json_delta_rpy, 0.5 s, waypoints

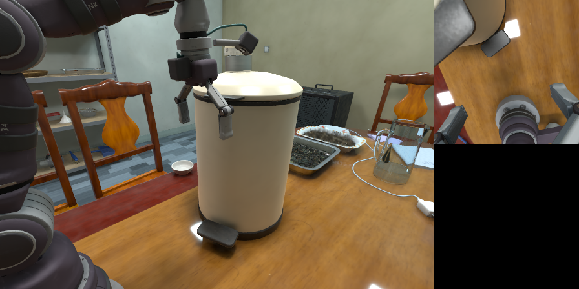R 241 -22 316, 8 -1 -100, 2 -100 1, 92. Camera 60 -269 422, 59 70 -40, 76 -65 0

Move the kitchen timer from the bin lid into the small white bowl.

{"arm": {"position": {"x": 46.0, "y": 50.3, "z": 78.0}, "rotation": {"roll": -0.6, "pitch": -33.5, "yaw": 7.0}}}
